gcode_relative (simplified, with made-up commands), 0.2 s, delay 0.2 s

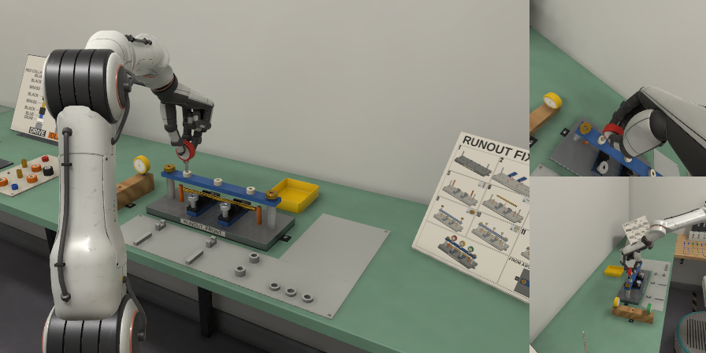R 661 300 171, 3 -1 -100, 100 1 3, 12, tips 21 50 176, 34 84 178, 9 83 178, -15 61 79, -31 59 72. Base. Camera -307 -487 651, 79 45 -42, 49 -87 0

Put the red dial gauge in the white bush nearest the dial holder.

G91 G1 X0.1 Y-0.1 Z-4.6 A0.0 B0.0 C0.0 S0.0
